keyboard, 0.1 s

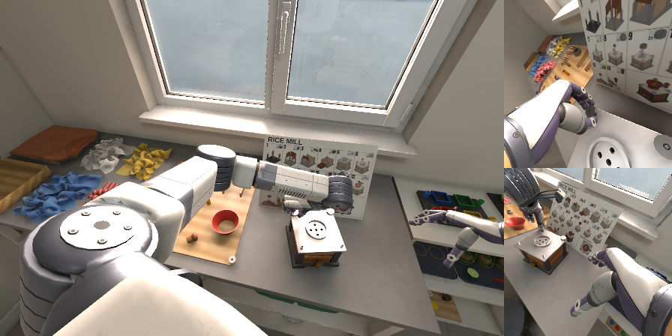R 469 531 278, -43 90 -8, -17 0 99, 96, tips 15 -12 123, 21 106 124, 4 106 125, -13 107 122, -28 104 102. L 149 624 434, 0 100 0, 77 0 -63, 21, tips 15 -29 124, 24 -65 126, 6 -65 125, -10 -40 66, -22 -39 60. Base. Camera 754, 0 69 72, 100 0 0

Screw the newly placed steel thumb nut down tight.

L> e11 x19 thumb 2 -12 -6 index 0 6 -3 middle 0 5 -3 ring 0 0 -1
